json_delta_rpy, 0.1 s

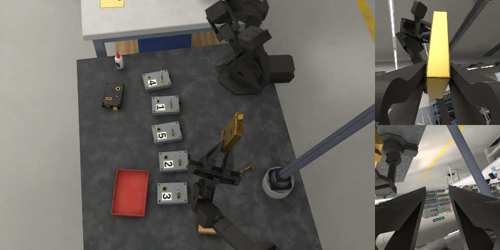R 128 -90 515, -54 62 -57, -81 -57 15, 26. L 212 3 358, -35 -58 74, -94 20 -29, 20. Camera 364 483 1400, -4 -46 -89, -100 6 2

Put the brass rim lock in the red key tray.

{"right": {"position": {"x": -2.4, "y": 9.8, "z": -11.4}, "rotation": {"roll": -4.9, "pitch": 4.0, "yaw": -4.3}}, "left": {"position": {"x": 10.4, "y": 0.1, "z": -6.0}, "rotation": {"roll": 0.8, "pitch": -4.2, "yaw": 3.4}, "grip": 0.15}}
